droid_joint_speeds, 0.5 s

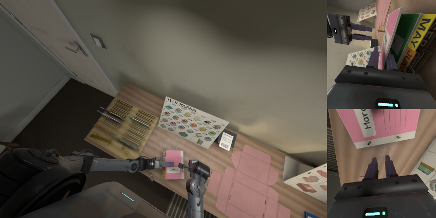R joints -27 3 -19 107 19 -80 61, 244 -156 100, -2 3 -100, 88 47 0, 24. L joints -7 21 -69 65 9 36 98, 200 -41 67, 46 -87 -19, -9 17 -98, 20. Torso joints 754. Base. Head 29 68. Camera 210 27 982, 33 18 -93, 48 -88 0

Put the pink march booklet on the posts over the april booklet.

[0.00, 0.00, 0.00, 0.00, 0.00, 0.00, 0.00, 0.75, -0.16, 0.34, 0.04, 0.29, 0.04, 0.08, -0.06, 0.79, 0.000, 0.000, 0.000, 0.000, 0.00, 0.00]
